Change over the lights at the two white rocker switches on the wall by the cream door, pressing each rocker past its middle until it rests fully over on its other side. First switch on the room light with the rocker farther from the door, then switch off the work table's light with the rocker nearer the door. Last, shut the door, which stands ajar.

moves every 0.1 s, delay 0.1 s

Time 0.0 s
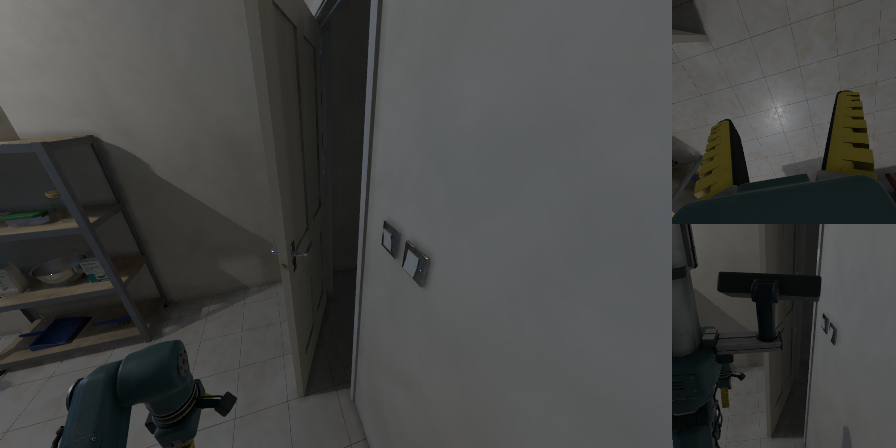C527 R431650303500600500528500404092e443615233

hold
B500505500
B500517500
B500533500
B499546499
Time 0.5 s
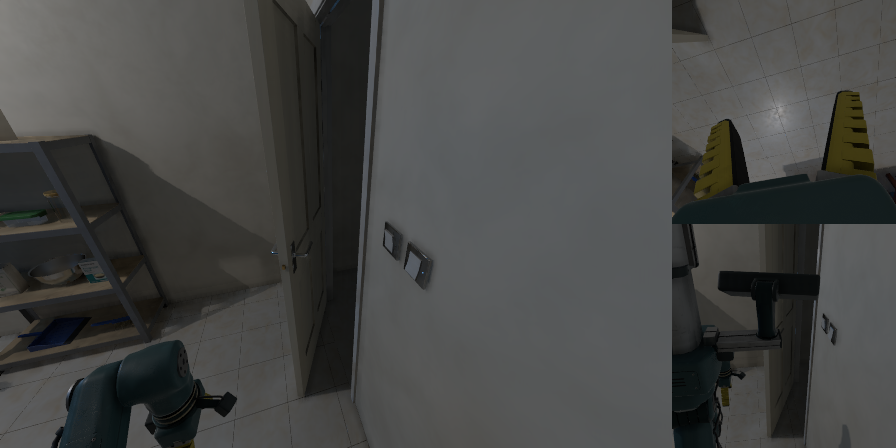C527 R431650302500600500528500404092e444615231

B499553499
B500553499
B500545500
B499532500
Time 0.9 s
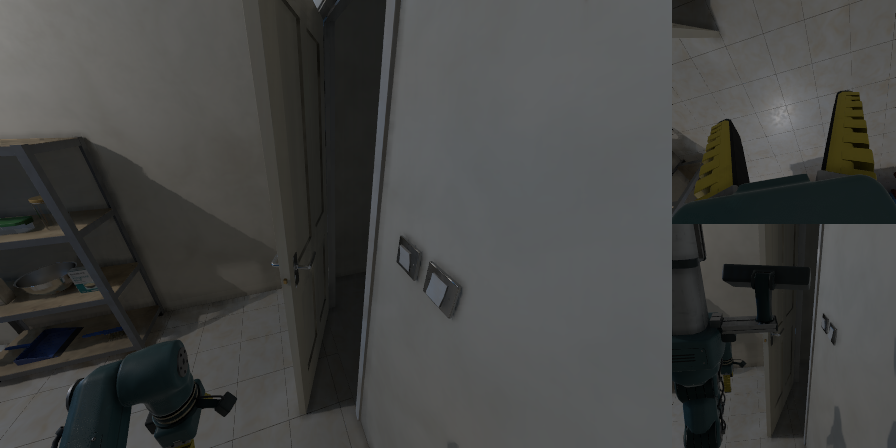C527 R431650303500600500528500404092e444615230

B499515500
hold
hold
hold
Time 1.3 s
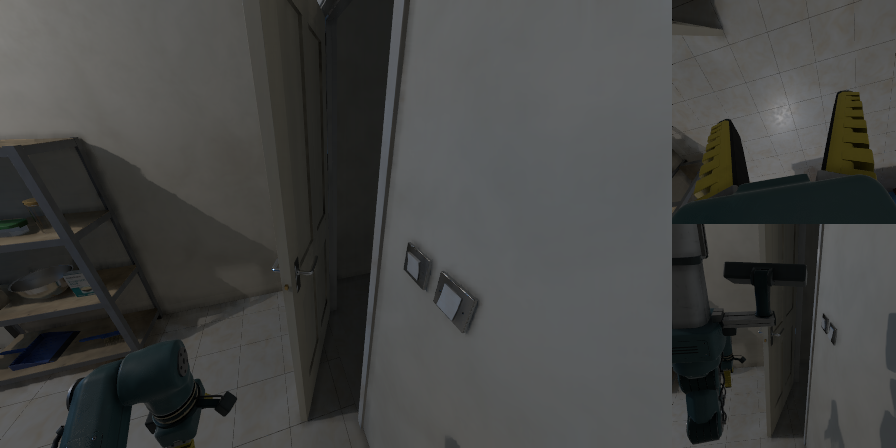C527 R431650303500600500528500404092e443615233

hold
hold
R506494506503500497460
R514486513507500494460
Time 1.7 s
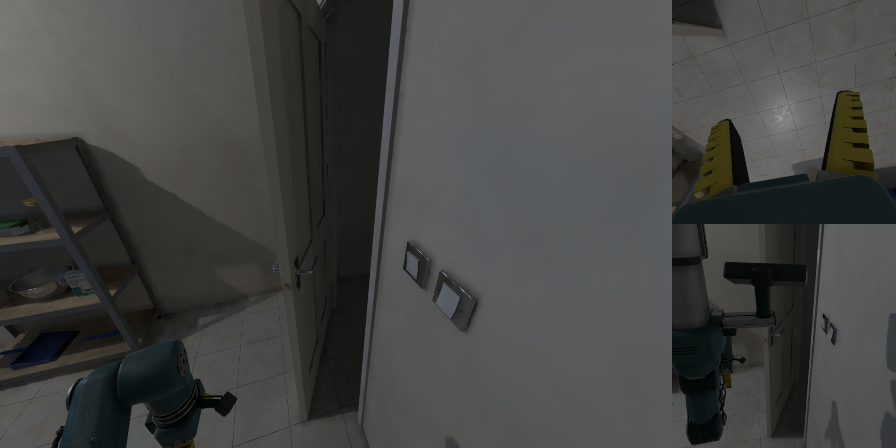C527 R431650303500600500528500404092e443615233

R522479519510501490460
R527475521511501487460
R531472520511501486460
R533471518511502485460
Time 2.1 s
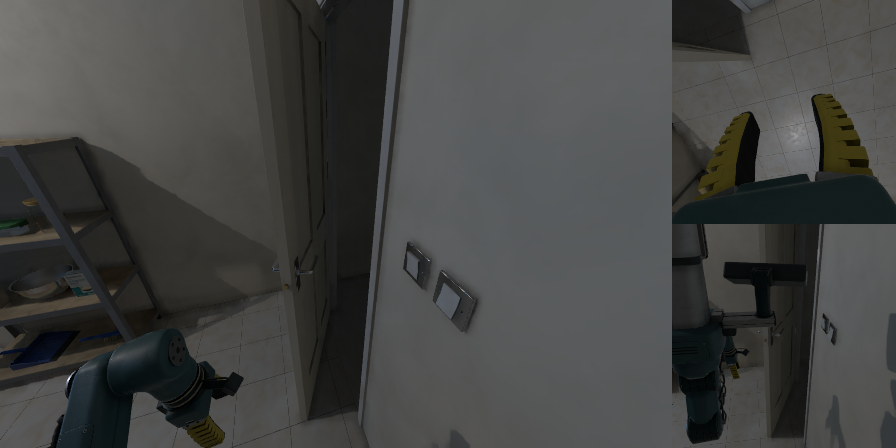C527 R441641311515598514528510404053e443614235

R536471515510502484460
R537471512508503483468
R539471509507503482500
R539472507506503482500
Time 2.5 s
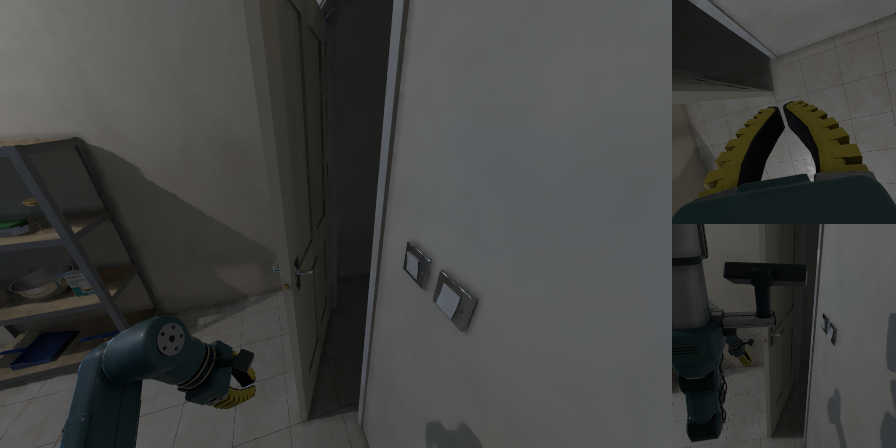C527 R456628317538589526527516405000e443612237

R541474505505503482500
R542474504504503481500
R542475503503502481500
R542476502502502481500
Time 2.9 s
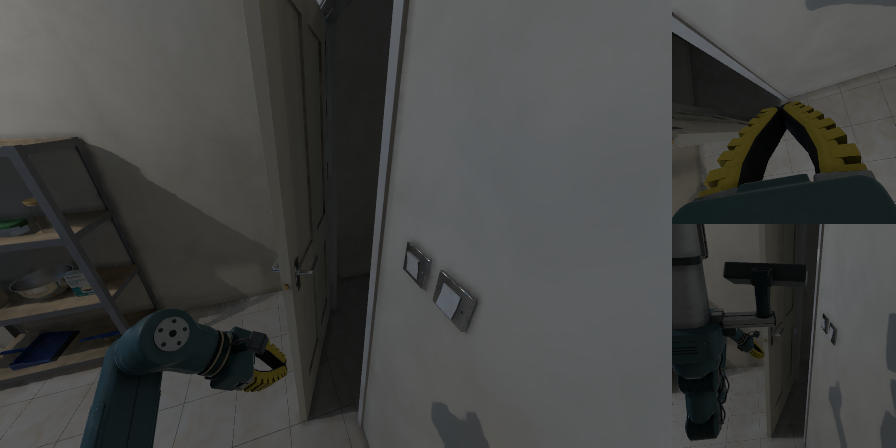C527 R474617319560574529528515405000e444612239

R543477501502502481500
R543478502502502481500
R543479502502502481500
R544479503502502481500
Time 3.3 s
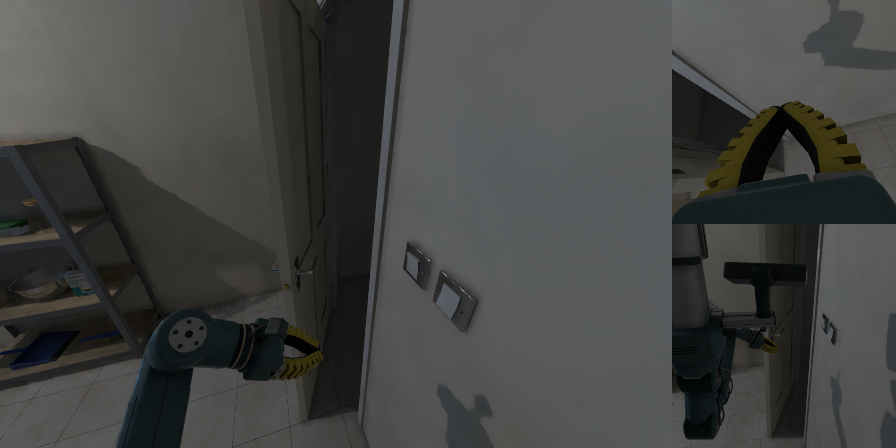C527 R492607319578555529528509405000e447612240

R544480504502501481500
R544482505501501481500
R544483506502500481500
R544484508503500481500
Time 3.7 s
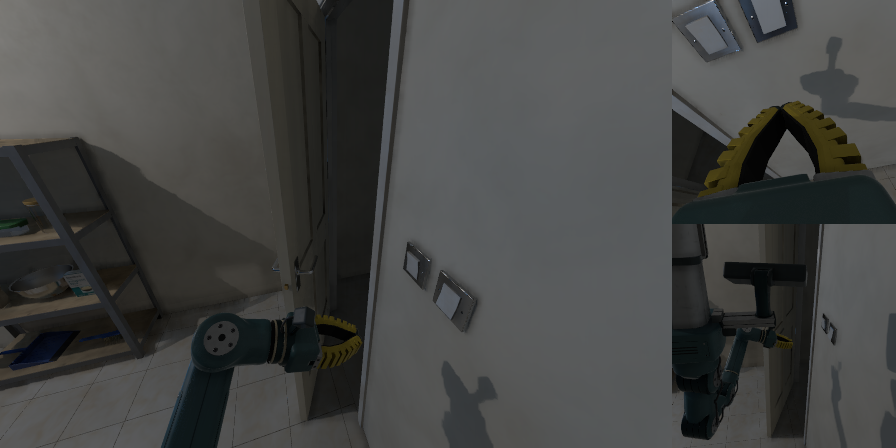C527 R511598321591532528528503404000e451614241

R543488509503500482500
R540490510503500483500
R533494508503499486500
R525498507503499489500
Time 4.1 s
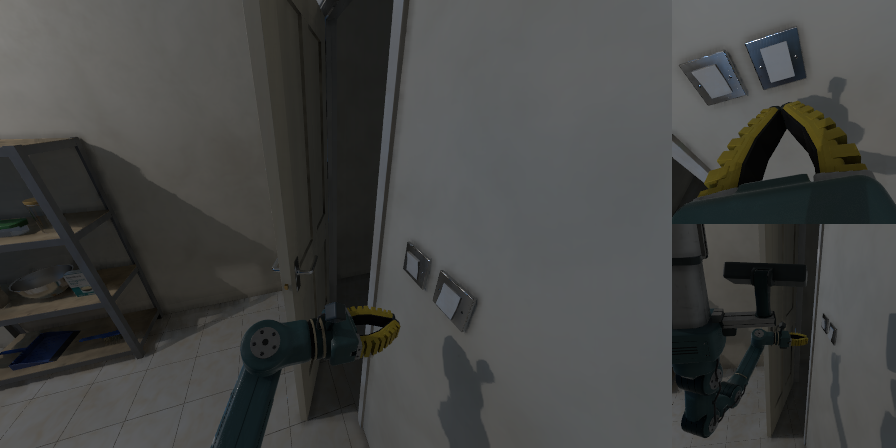C527 R529593325596508528528500404000e456617243

R514500504
hold
hold
hold
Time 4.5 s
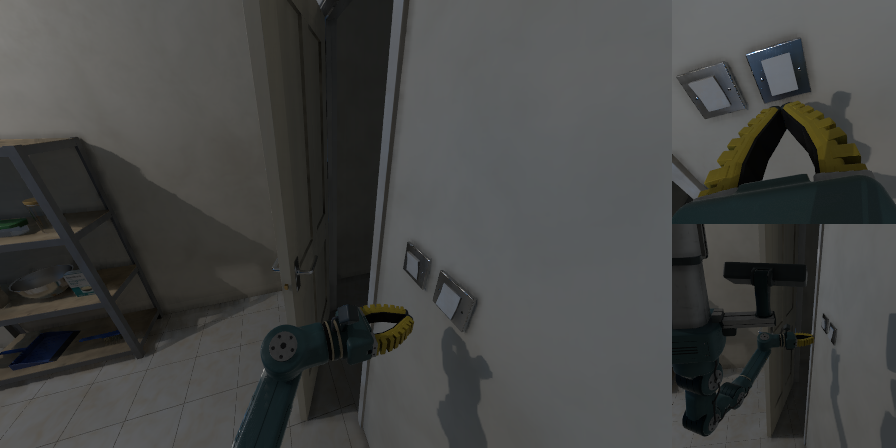C527 R534593326596501528528500404000e459619244

R513499504
R526498508
R535497511
R536499511
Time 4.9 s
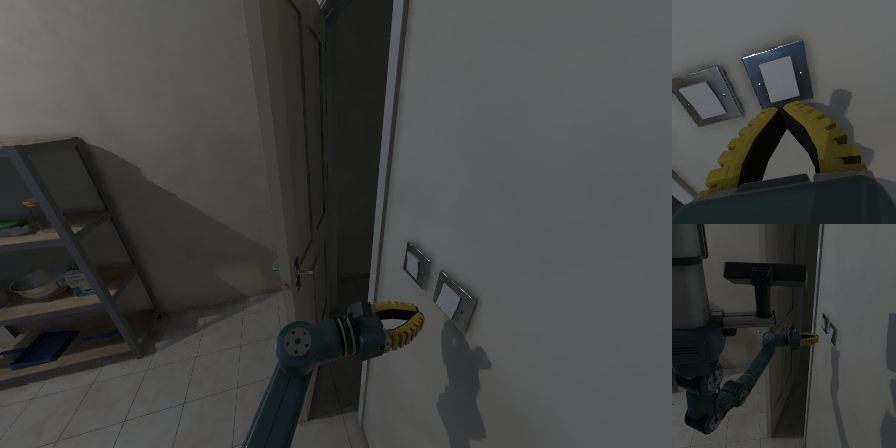C527 R541592328596500528528500404000e461618247

R531500510
R523500507
R515501504
R511500503
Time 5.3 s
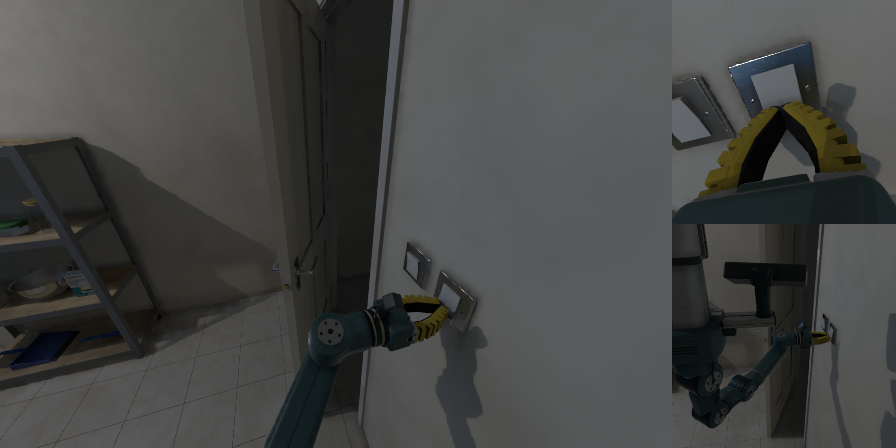C527 R553592332596500528528500404000e467615253

R506500502
hold
hold
R494499501
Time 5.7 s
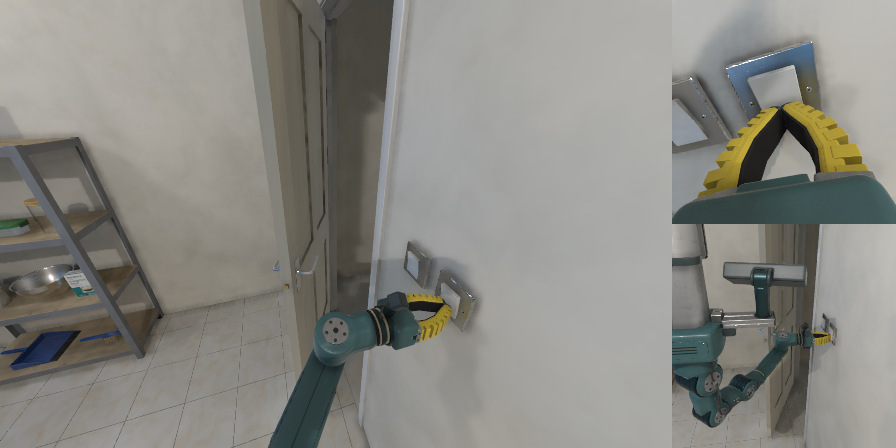C527 R554592332596500529529500404000e468615253

R483497503
R471493511
R466490523
R470486536
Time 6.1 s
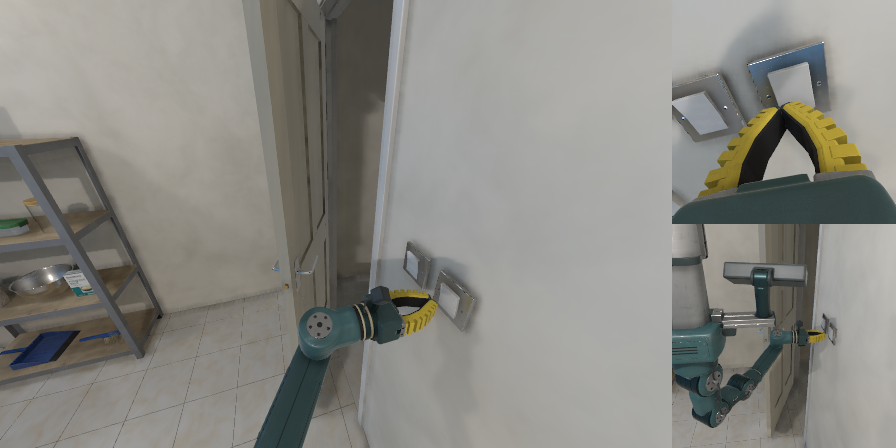C527 R545590335596500529529500404000e465615254

R479485544
R492485545
R503487541
R513492530
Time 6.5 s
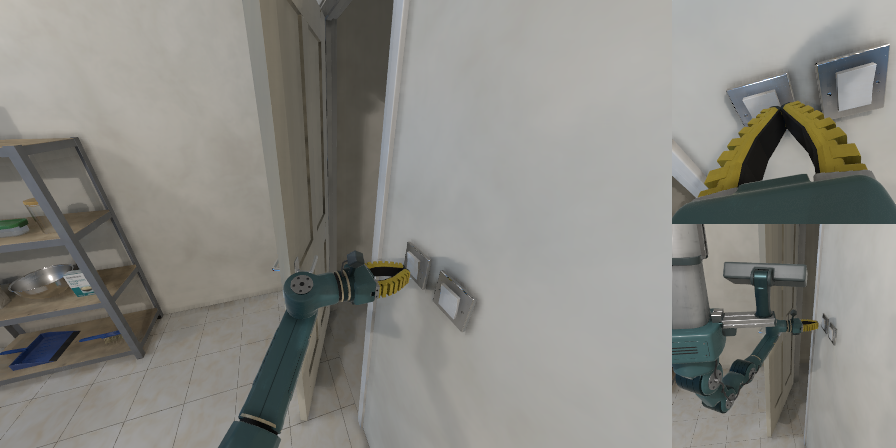C527 R539584353596500528528500404000e464606267

R518496519
R517500509
R512500505500499500500
R507501502
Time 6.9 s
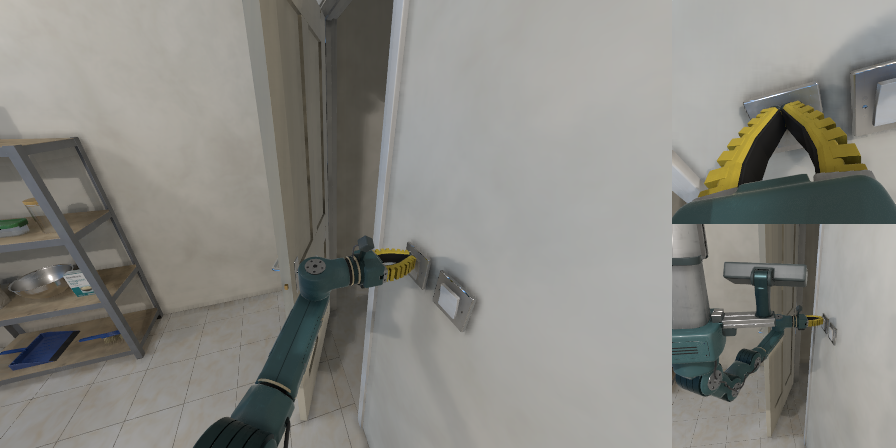C527 R545582361596500528528500404000e468598276

hold
hold
R491502497495500499500
R479505493490500498540
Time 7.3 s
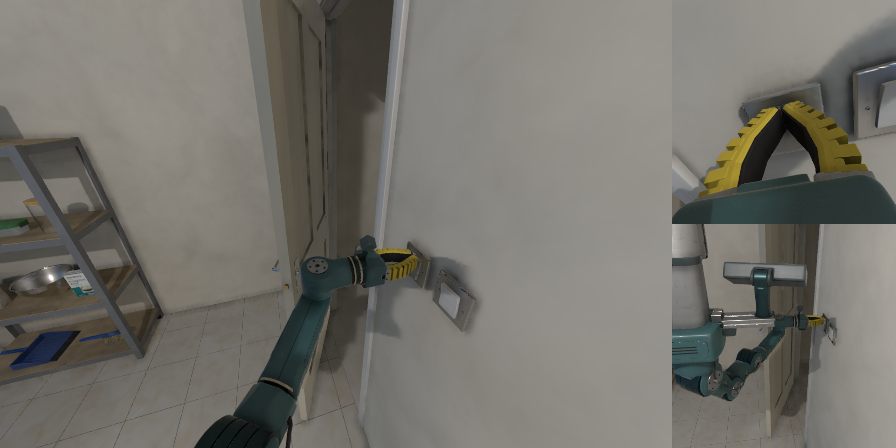C527 R545582361596500528528499404000e469597276

R465510490486500498540
R458515489483501498540
R456518489481501497540
R456522489481501497533
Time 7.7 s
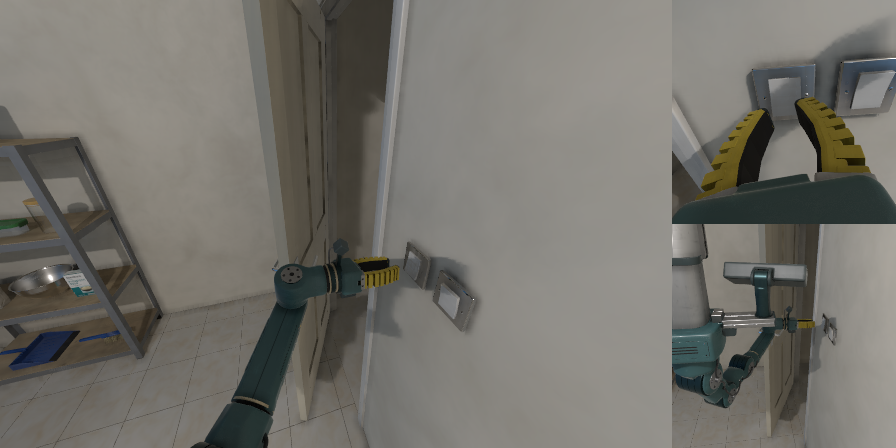C527 R530587357596504528528477407035e462602272

R458524489481501497500
R458525490481501497500
R459525490481501498500
R459527490480501498500
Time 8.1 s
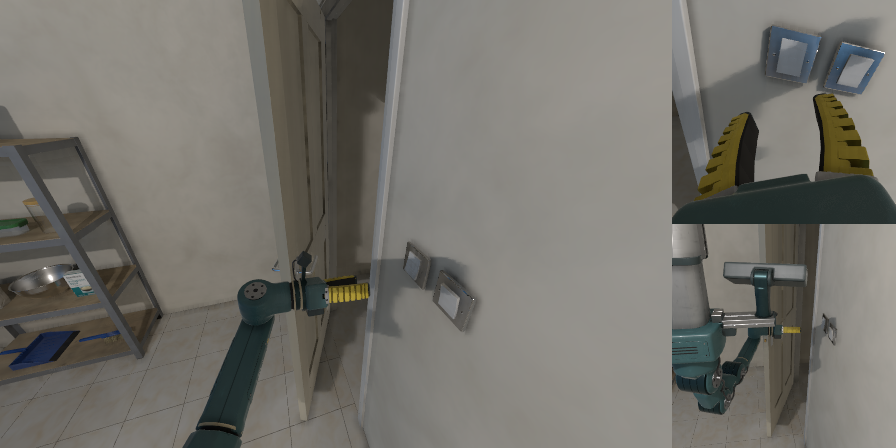C527 R512597353596507527527451417063e453608266

R459527490480501497500
R460529491481501497500
R460529491481501497500
R460529491481501497500
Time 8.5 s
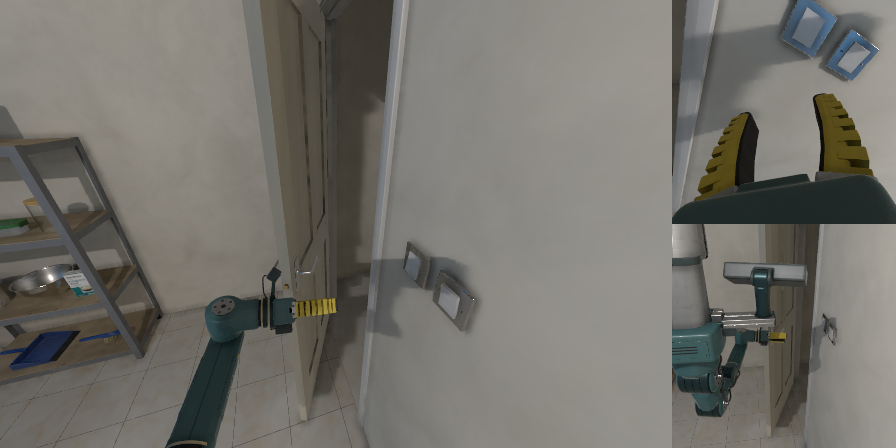C527 R492610348597511523523426437063e444612263

R460529491481501497500
R461529491481501498500
R461529491481501498500
R461529491481501498500
